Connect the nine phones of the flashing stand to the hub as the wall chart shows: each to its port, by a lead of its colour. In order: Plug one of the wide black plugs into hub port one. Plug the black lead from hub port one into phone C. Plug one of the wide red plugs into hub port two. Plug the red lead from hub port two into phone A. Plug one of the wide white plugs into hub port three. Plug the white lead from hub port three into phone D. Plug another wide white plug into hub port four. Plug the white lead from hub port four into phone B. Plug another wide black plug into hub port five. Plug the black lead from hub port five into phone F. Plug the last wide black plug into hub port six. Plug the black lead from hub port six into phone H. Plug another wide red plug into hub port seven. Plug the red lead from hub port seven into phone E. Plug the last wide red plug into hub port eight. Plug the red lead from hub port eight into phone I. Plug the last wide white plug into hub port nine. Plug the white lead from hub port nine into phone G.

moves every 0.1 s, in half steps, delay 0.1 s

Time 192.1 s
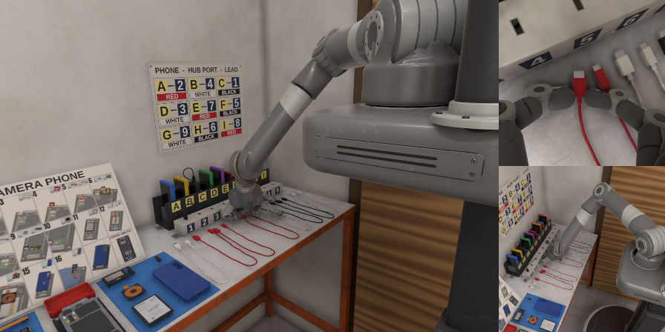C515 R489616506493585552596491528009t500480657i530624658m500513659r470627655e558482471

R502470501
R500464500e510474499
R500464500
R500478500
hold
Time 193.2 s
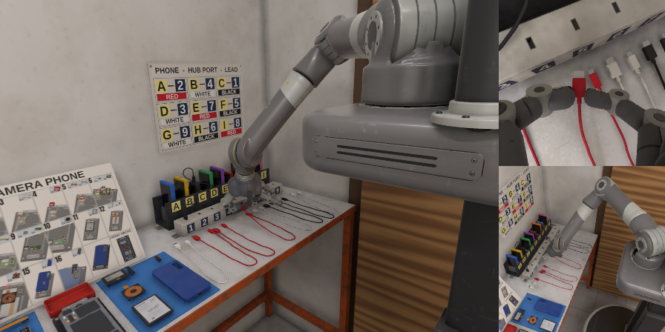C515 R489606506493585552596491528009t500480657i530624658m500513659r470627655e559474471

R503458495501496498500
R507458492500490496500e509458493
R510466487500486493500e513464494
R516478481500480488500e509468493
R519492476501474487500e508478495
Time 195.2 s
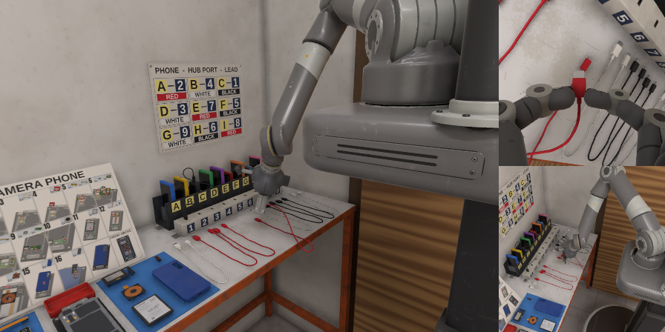C515 R505597486484586548522456587009t500480657i530624658m500513659r470627655e561450466

R516502484504468486500
R514502485503470488500
R514502485503470488500
R515502486504470486500
R514502488505470487500
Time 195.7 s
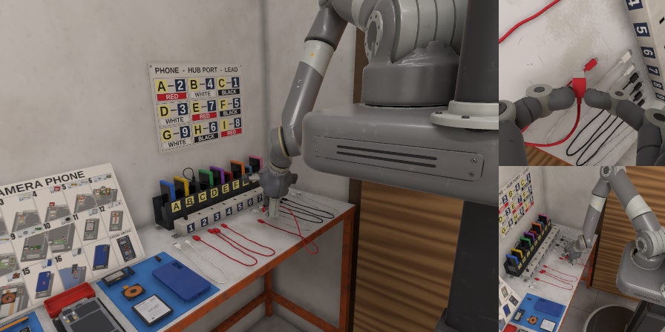C515 R509598481481587546489452587009t500480657i530624658m500513659r470627655e560447465

R514502488505470487500
R514502488505470487500e494494499
R513504487505470487500e496496500
R514504488504470486500
R513502489505470487500
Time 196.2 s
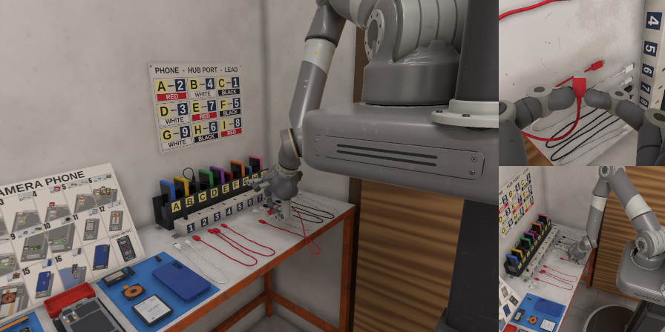C515 R513598477479587545458451576009t500480657i530624658m500513659r470627655e557446464

R512502488504470489500
R512502488504468489500
R513502489505468487500
R512502491507470488500
R511502493507470488500
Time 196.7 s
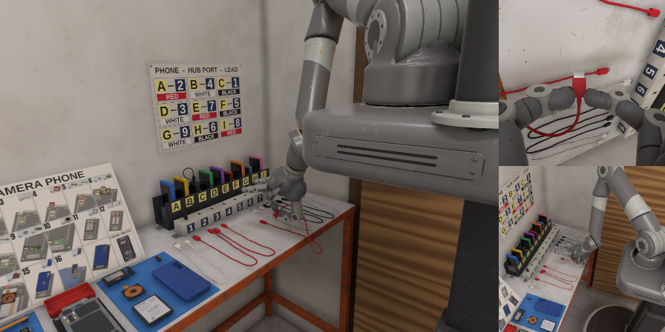C515 R516599474476587542431454556009t500480657i530624658m500513659r470627655e554444463

R513504494507470488500
R511504493507470488500e493500500
R510502492507470488500
R511502493507470488500
R511502493506470490500
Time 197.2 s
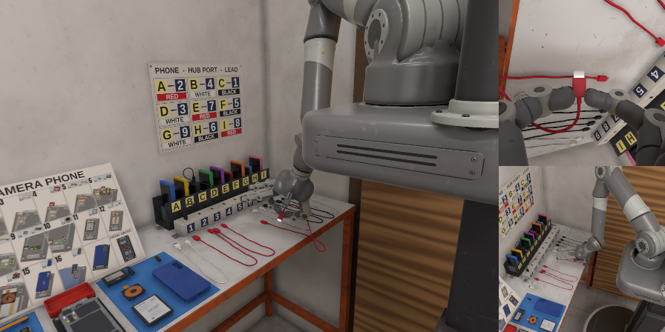C515 R520600472474587541413460529009t500480657i530624658m500513659r470627655e551443463

R511502493506470490500
R510502495507468488500
R509504496507468488500
R509504496507470488500
R509502496508472491500
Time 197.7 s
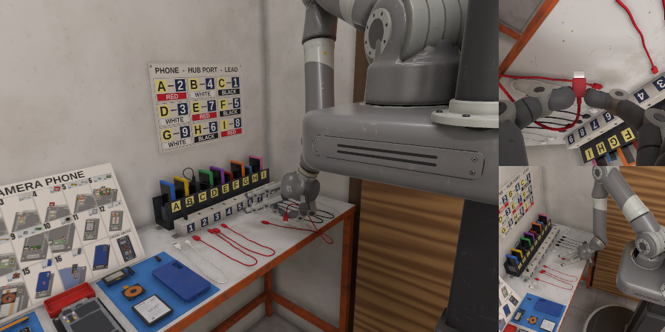C515 R522601470471588539405469498009t500480657i530624658m500513659r470627655e547443462

R505500499506482494500
hold
hold
R503502499503488495500
R507502497508474491500
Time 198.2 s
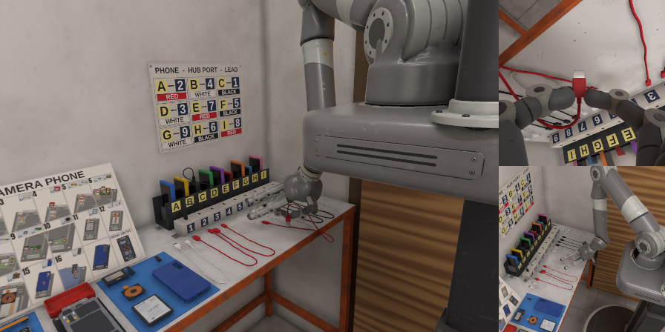C515 R524601470470587538405474483009t500480657i530624658m500513659r470627655e544443462

R508502498509468489500
R509502501509468489500e491502499
R507502504508470491500e489504498
R507504504508470491500e485504498
R506504501510470492500
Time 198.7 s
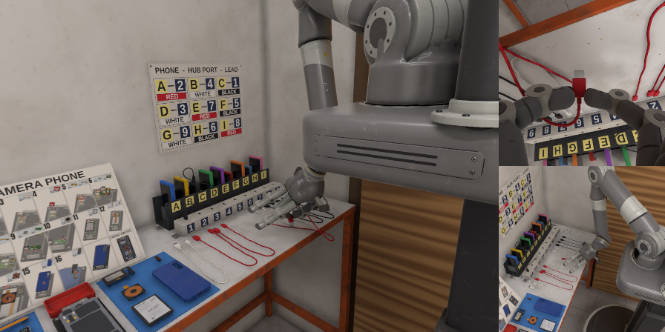C515 R526602470467587536412486455009t500480657i530624658m500513659r470627655e540444461

R511504497511472493500
R522508487514478497500
R532512475516484505500
R542518462519492511500
R551526454520496517500
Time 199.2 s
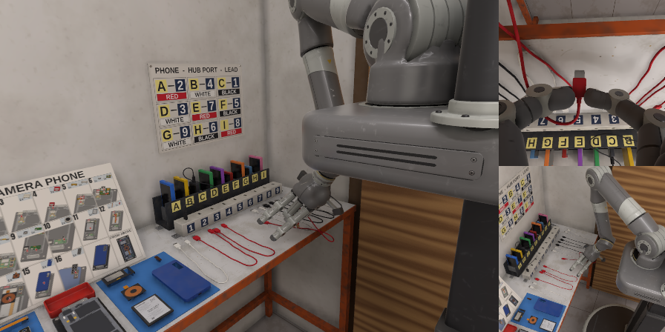C515 R530604467462584538425496434009t500480657i530624658m500512659r470627655e541450464

R546536455519498519500
R536546463517500517500
R522558476515502514500
R511570486512502512500
R503578495508500510500
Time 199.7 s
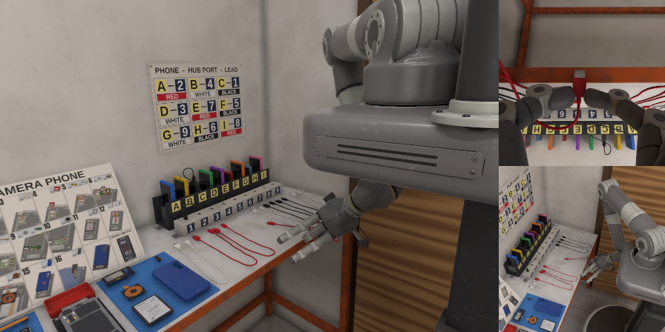C515 R541615458450571550426496432009t500480657i530624658m500512659r470627655e565480471

R500580500507500509500
R499572502508500507500
R499560502506500506500
R500542500502500504500
R500526500502500501500
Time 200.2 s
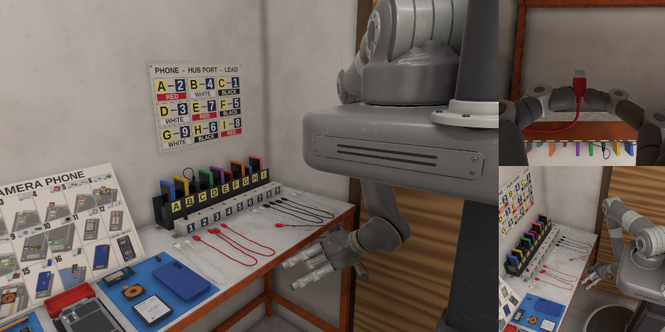C515 R541635457445562555427495432009t500480657i530624658m500512659r470627655e573506468

R500512500
R500504500
hold
hold
hold
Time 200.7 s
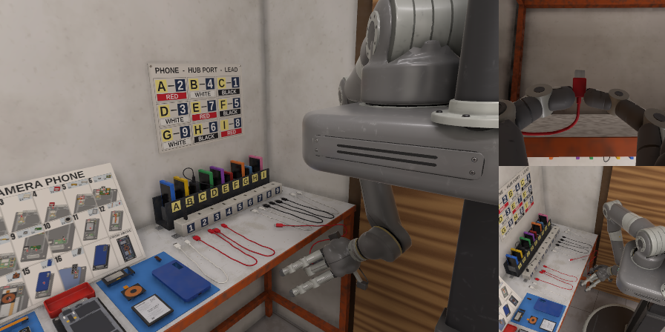C515 R541638457444562556427496432009t500480657i530624658m500512659r470627655e574509467

hold
R500504500
R500518500e507518500
R500534500e507534500
R500544500e503546499
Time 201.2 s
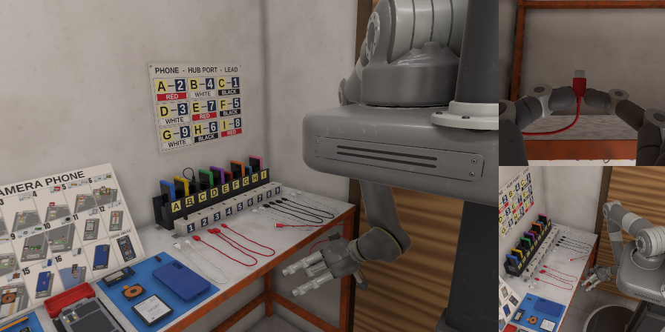C515 R540640457444562556427496432009t500480657i530624658m500512659r470627655e574511466

R500552500e499552497
R500548500e499548497
R500540500e500540500
R500538500e500540500
R500538500e500538500
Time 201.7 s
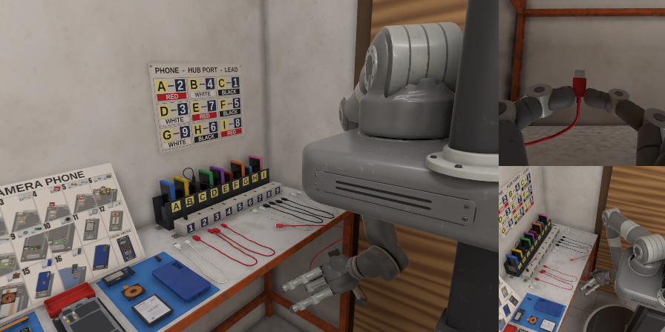C515 R541653458444562556427495432009t500480657i530624658m500512659r470627655e574524466

R500526500e501528503
R500512500
hold
hold
hold
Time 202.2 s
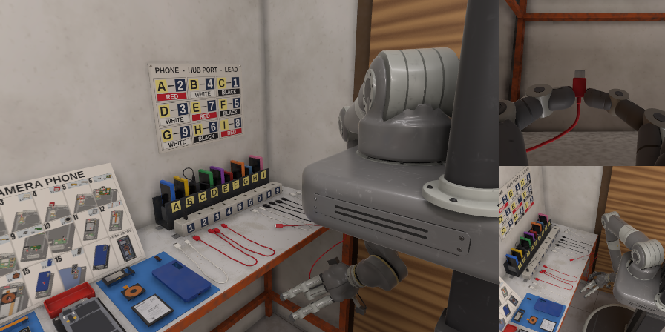C515 R541659458444562556427496432009t500480657i530624658m500512659r470627655e575530467

hold
hold
hold
R497508501
R495518504
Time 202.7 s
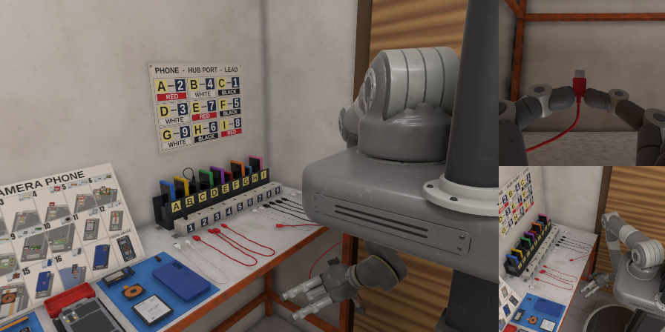C515 R540659458444562556427495432009t500480657i530624658m500512659r470627655e574530466

R493528508
R492534509
R491530507
R495520504
R499512502
